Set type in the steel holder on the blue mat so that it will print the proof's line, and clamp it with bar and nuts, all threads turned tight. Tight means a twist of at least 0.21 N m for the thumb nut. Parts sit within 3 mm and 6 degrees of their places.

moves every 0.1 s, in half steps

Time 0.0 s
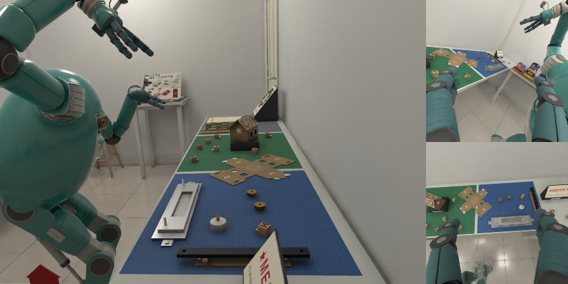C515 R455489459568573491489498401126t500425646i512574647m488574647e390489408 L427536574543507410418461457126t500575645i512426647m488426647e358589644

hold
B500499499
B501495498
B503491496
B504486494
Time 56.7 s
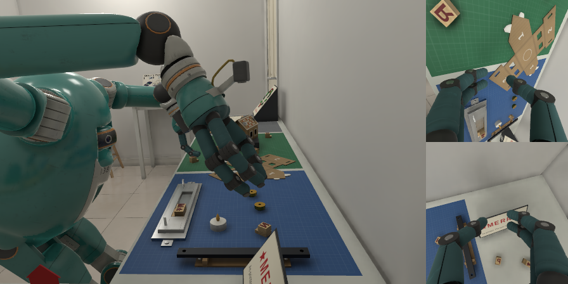C515 R515536342552579467463486408034t500474645i512525647m488525647e412493340 L487573503551584483585448494032t500525645i512476647m488476647e454536586

L516500623509478496500e423460581
L517500625512478502500e422456573
L517500625511478506500e423452560
L519500624511478511500e424450553
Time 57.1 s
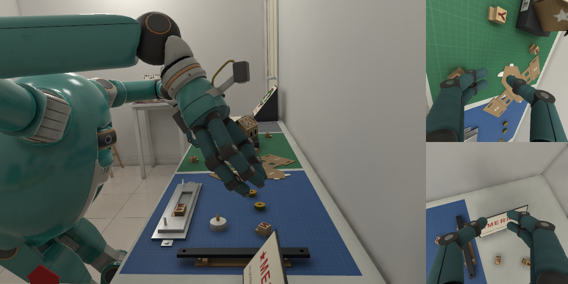C515 R515536342552579467463486408034t500474645i512525647m488525647e412493340 L490573530552585498585448504032t500525645i512476647m488476647e437527602

L519498624509480516500e428448540
L519500624507480521500
L519500624504482524500
L519500624500482526500
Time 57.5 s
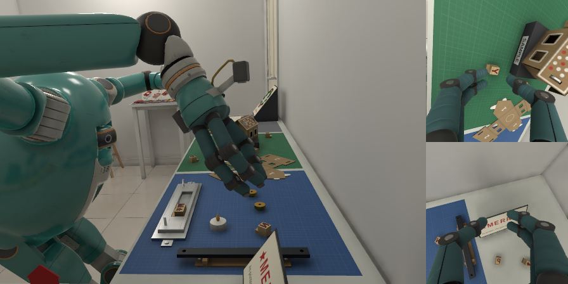C515 R515536342552579467463486408034t500474645i512525647m488525647e412493340 L494573557539592509591461515032t500525645i512476647m488476647e423517609

L520498626498484527500
L520498626495484530500
L520500626491486530500
L521500625490488528500
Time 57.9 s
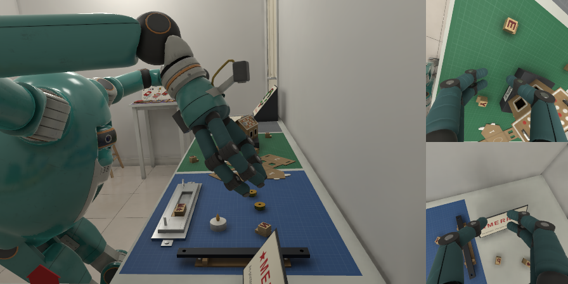C515 R515536342552579467463486408034t500474645i512525647m488525647e412493340 L497573588515599506595484528032t500525645i512476647m488476647e419514610

L518506618489490526500
L515512604489492522500
L510522572493494514500
L507526538499496507500
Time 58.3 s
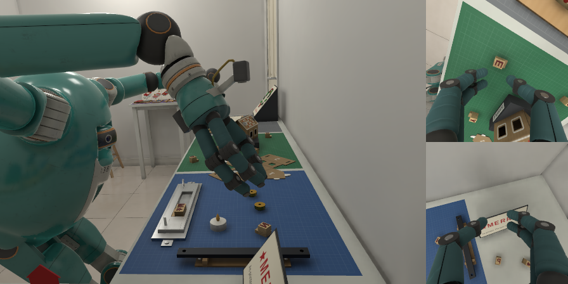C515 R515536342552579467463486408034t500474645i512525647m488525647e412493340 L499576607500600499594500534032t500525645i512476647m488476647e424518608

L504520516501498502500
hold
hold
hold
hold
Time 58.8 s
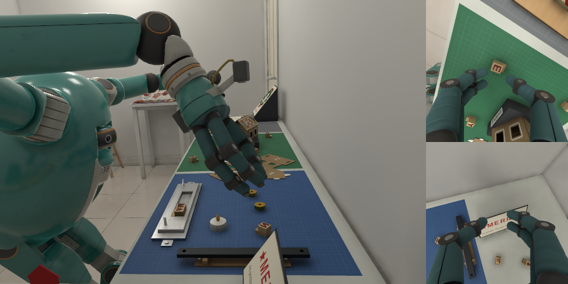C515 R515536342552579467463486408034t500474645i512525647m488525647e412493340 L500578608500600500594500534032t500525645i512476647m488476647e425520608

L499508503499500503500
L499518503500500504500
L499528503500500504500
L499532503500500504500
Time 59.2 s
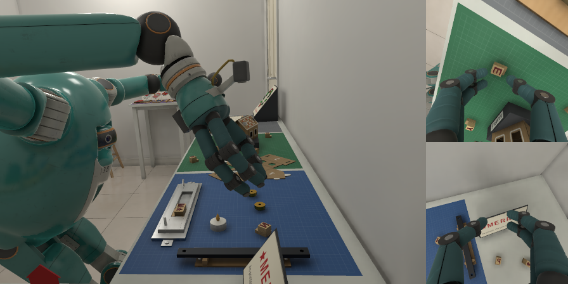C515 R515536342552579467463486408034t500474645i512525647m488525647e412493340 L500581608498600500594502534032t500525645i512476647m488476647e426521607

L499528503499500503500
L500520500
L502512499
hold
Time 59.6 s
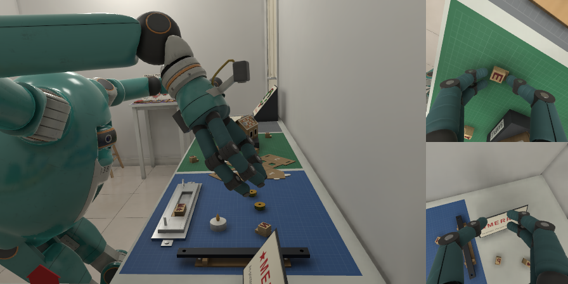C515 R515536342552579467463486408034t500474645i512525647m488525647e412493340 L499586608497600499594503534032t500525645i512476647m488476647e427523607

L500500500
hold
Lt500496500i500505500m500505500
Lt500495500i500506500m500506500
Lt500495500i500506500m500506500
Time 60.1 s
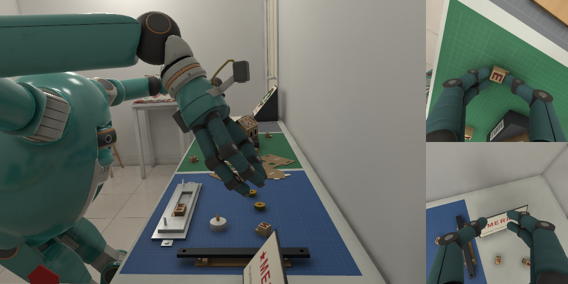C515 R515536342552579467463486408034t500474645i512525647m488525647e412493340 L499586608497600499594503534023t500521645i512480647m488480647e427523607

Lt500495500i500505500m500505500
Lt500498499i500503499m500503499
Lt500495498i500505498m500505498
Lt500492497i500507497m500507497
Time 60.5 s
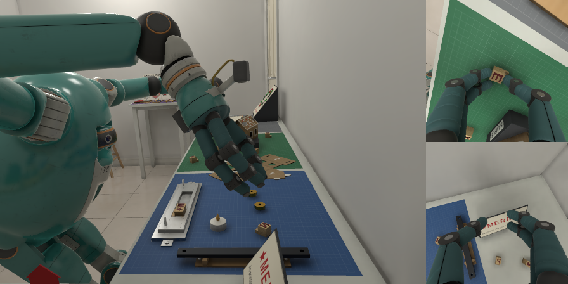C515 R515536342552579467463486408034t500474645i512525647m488525647e412493340 L499586608497600499594503534016t500518645i512484646m488485646e427523607

Lm500506498
L500498500i500507498
L500482500500502500500m500501500
L498460496501504497500
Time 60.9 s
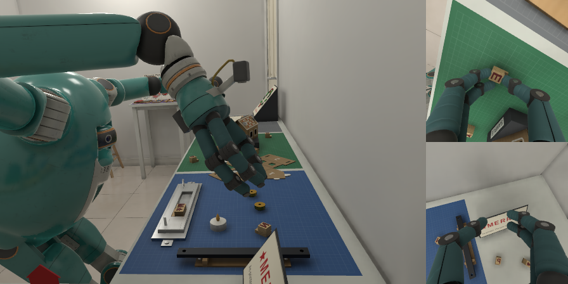C515 R515536342552579467463485408034t500474645i512525647m488525647e412493340 L499584608497600499594503533012t500516644i512483647m488490644e427523607

L495436478506514489500i500509497
L492422454510528483500e460450514
L487438421514538477500
L482464393517544473500
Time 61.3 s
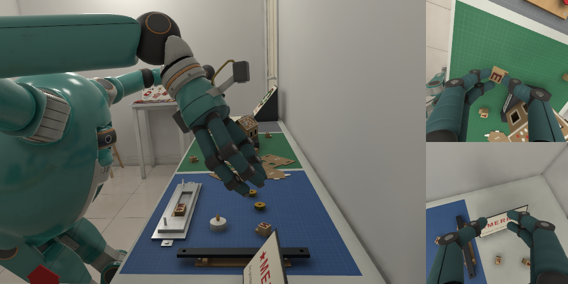C515 R515536342552579467463486408034t500474645i512525647m488525647e412493340 L498571599509599506598490516012t500516644i512483647m488490644e420514609

L478486377521550472500
L478496373521556472500
L480502372520560475500
L480504374519562477500
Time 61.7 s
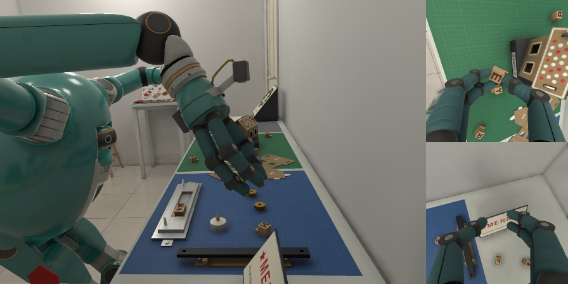C515 R515536342552579467463486408034t500474645i512525647m488525647e412493340 L494569569535593513590470468012t500516644i512483647m488490644e417512610

L480502374519564479500
L480502374521568483500e550526484
L481502376520568485500
L481500376519568488500
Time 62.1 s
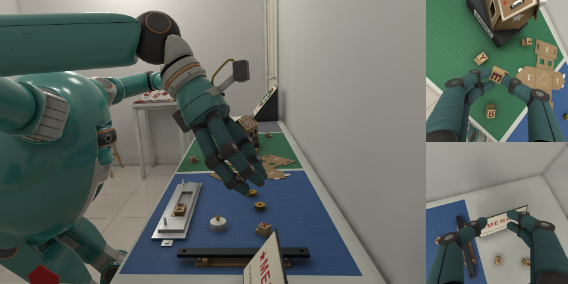C515 R515536342552579467463485408034t500474645i512525647m488525647e412493340 L491569542551586504559469425012t500516644i512483647m488490644e427518607

L481502376521570493500
L483500375522572495500
L483502375520570496500e587524434
L484500377520570496500
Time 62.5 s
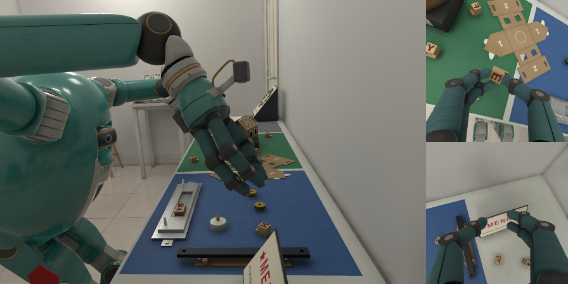C515 R515536342552579467463485408034t500474645i512525647m488525647e412493340 L488569518553584492517479404012t500516644i512483647m488490644e445526596

L484500377522570500500
L483498375522570502500
L482500373523568503500
L483500375526566505500
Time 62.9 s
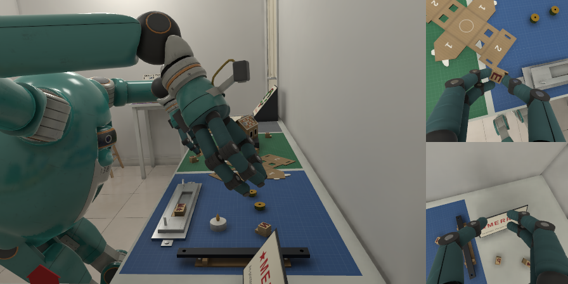C515 R515536342552579467463485408034t500474645i512525647m488525647e412493340 L484569487543588480461498408012t500516644i512483647m488490644e463527576

L485498374526564506500
L485498374528562506500
L484498372528560506500
L482498373529556507500
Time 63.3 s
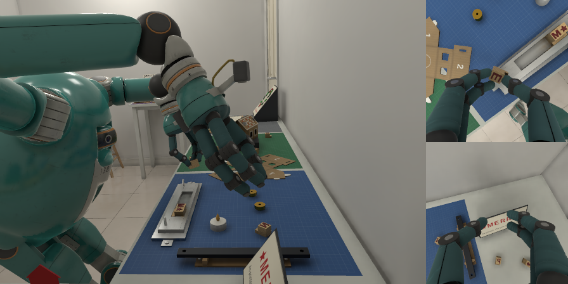C515 R515536342552579467463485408034t500474645i512525647m488525647e412493340 L482569463531593482428511431012t500516644i512483647m488490644e474523547

L482500373531552507500
L482502373531546507500
L484510383526540506500
L486520402521532504500
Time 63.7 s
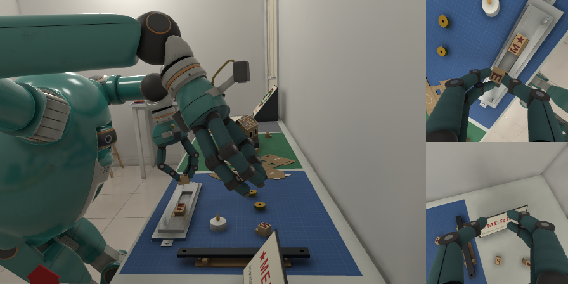C515 R515536342552579467463485408034t500474645i512525647m488525647e412493340 L478571434521598496408518466012t500516644i512483647m488490644e473517514

L492528438514520503500
L497528471507512501500
L501518493
hold
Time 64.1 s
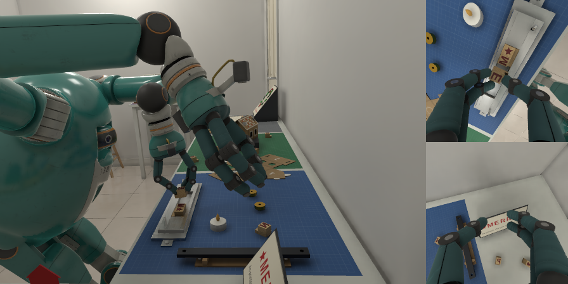C515 R515536342552579467463485408034t500474645i512525647m488525647e412493340 L477575428519598500405519475012t500516644i512483647m488490644e470518503

hold
L500500500500500500500
hold
hold
L497508499500496494500
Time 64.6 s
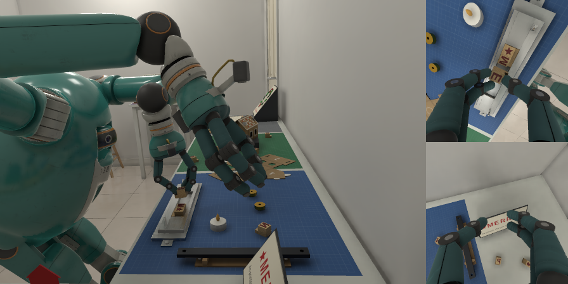C515 R515536342552579467463486408034t500474645i512525647m488525647e412493340 L477576428519598499405519475012t500516644i512483647m488490644e470518503

L495518498501494491500
L495524498501496493500
L499524498500498496500
L499524498
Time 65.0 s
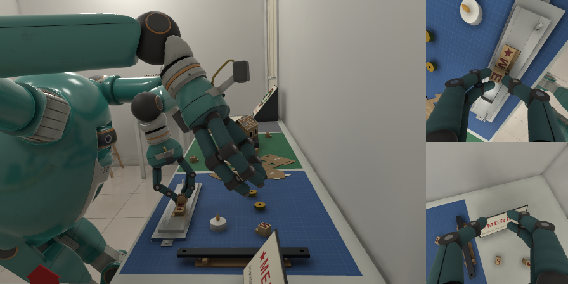C515 R515536342552579467463486408034t500474645i512525647m488525647e412493340 L477581428525597501407524472012t500516644i512483647m488490644e469520502

L499520498
L497512499
L496506500501500502500
L500504500501500513500
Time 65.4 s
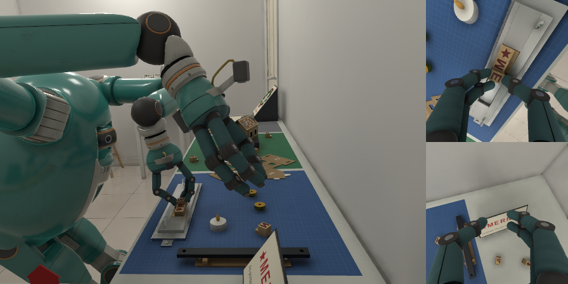C515 R515536342552579467463486408034t500474645i512525647m488525647e412493340 L476583428523597501407523472012t500516644i512483647m488490644e469521501

L506504500502500521500
L507506497502500521500
L505506496501500517500
L503504497t500496499i500510497m500501500
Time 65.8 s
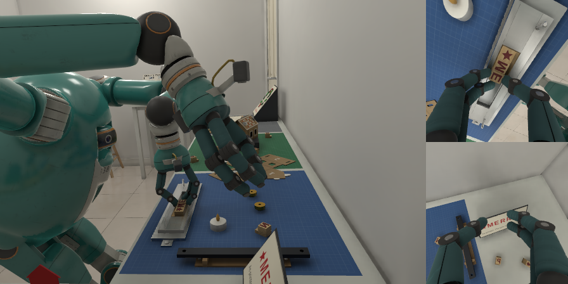C515 R515536342552579467463486408034t500474645i512525647m488525647e412493340 L477584428510599502405510472012t500516644i512483647m488490644e469524501

L501504497
L501502497500500500500
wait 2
Lt500496499i500507498
Lt500499500i500503499
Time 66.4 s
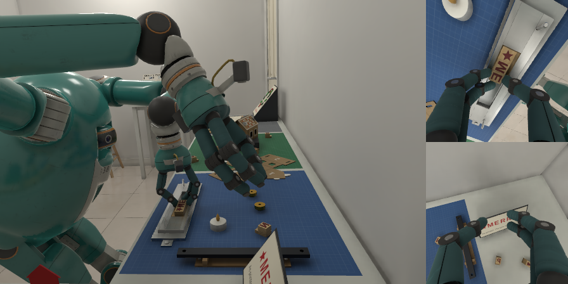C515 R515536342552579467463485408034t500474645i512525647m488525647e412493340 L477584427509600502404509472012t500516645i512483647m488491644e469524500

Lt500501500i500499500m500499500
Lt500502500i500498500m500497500
L500502500t500504500i500497500m500496500
L500502500t500505500i500496499m500495500
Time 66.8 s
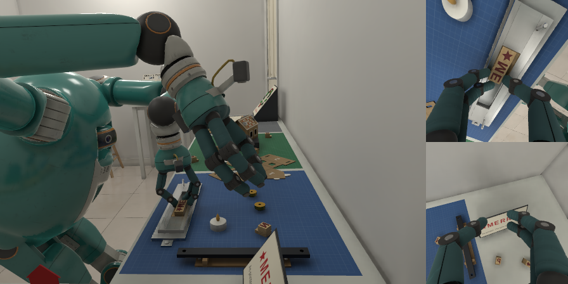C515 R515536342552579467463486408034t500474645i512525647m488525647e412493340 L477584427509600502404509472016t500517644i512480647m488488644e469524500

Lt500509501i500495500m500490502
Lt500510502m500491502
Lt500510502i500498500m500492502
Lt500509502
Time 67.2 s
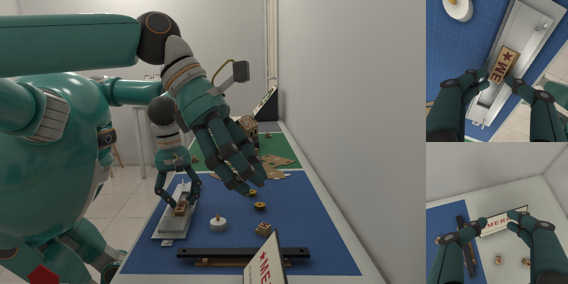C515 R515536342552579467463486408034t500474645i512525647m488525647e412493340 L477584427509600502404509472027t500522644i512476647m488480646e469524501

L500500500t500509502
L498486501
L499470507497500497500m500499500
L500454532485500491500t500498500
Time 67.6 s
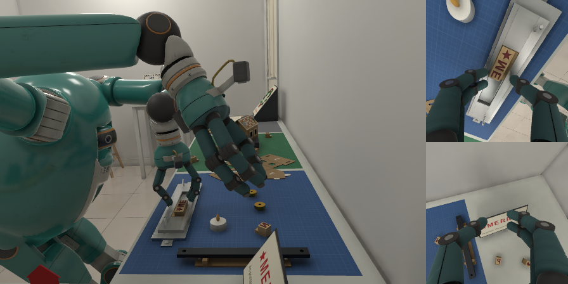C515 R515536342552579467463486408034t500474645i512525647m488525647e412493340 L477581428510600501404510472038t500531646i512476647m488477647e469522502

L501448565473502483500t500494499
L502464588467502477500
L501484601465500473500
L497496609469500472500
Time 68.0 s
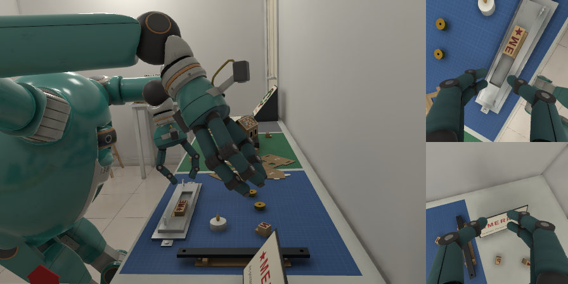C515 R515536342552579467463486408034t500474645i512525647m488525647e412493340 L478573444526594479407519469033t500526645i512476647m488476647e475521530

L496500616475500471500
L496502621483498475500
L498502622494498481500
L500500621507496491500
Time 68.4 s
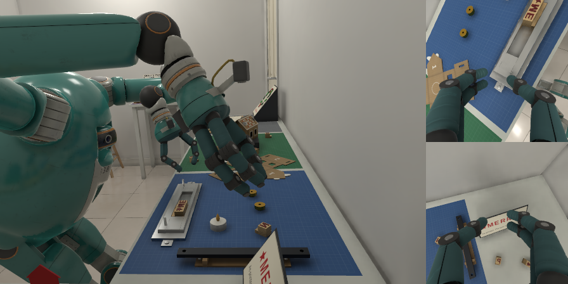C515 R515536342552579467463486408034t500474645i512525647m488525647e412493340 L477573469543584467412532465032t500526645i512476647m488476647e470524561

L501500618520496501500
L503500618528496516500
L506498619535496533500
L505496617533496543500
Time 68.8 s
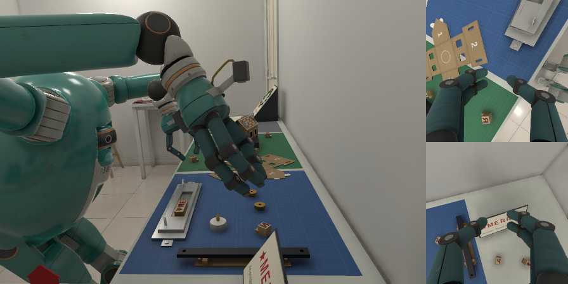C515 R515536342552579467463486408034t500474645i512525647m488525647e412493340 L477573496534593484410528468032t500526645i512476647m488476647e461516579

L504496615527498545500
L504502611519498542500
L504512598514500533500
L503520570507500521500e466496533
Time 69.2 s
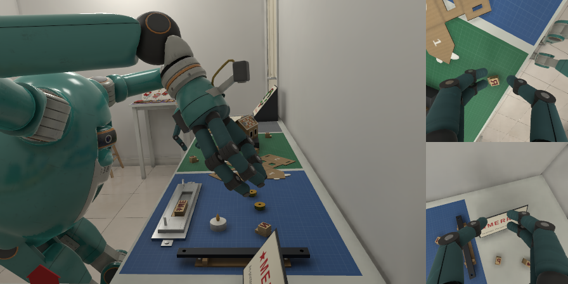C515 R515536342552579467463486408034t500474645i512525647m488525647e412493340 L477574519506600499405505470032t500526645i512476647m488476647e450513591

L502524540503500512500
L502518516502500506500
L502510504
hold
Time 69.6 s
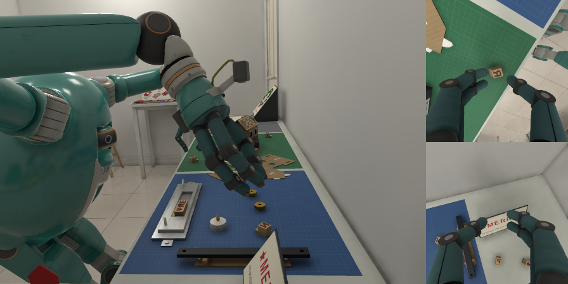C515 R515536342552579467463486408034t500474645i512525647m488525647e412493340 L477578525500600500405500470032t500526645i512476647m488476647e448513593

hold
hold
L499510498
L499520498501500497500
L499530498502500495500
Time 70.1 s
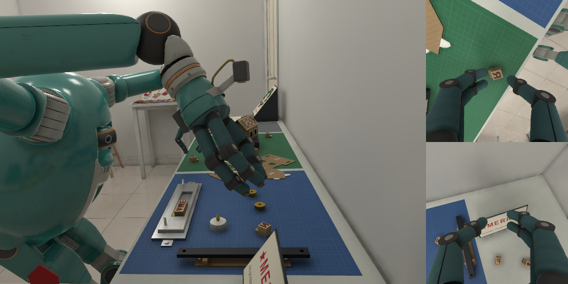C515 R515536342552579467463486408034t500474645i512525647m488525647e412493340 L477580525501600501405501470032t500526645i512476647m488476647e448514593

L501534497
L499532498501500497500
L500524500
L500512500499500498500
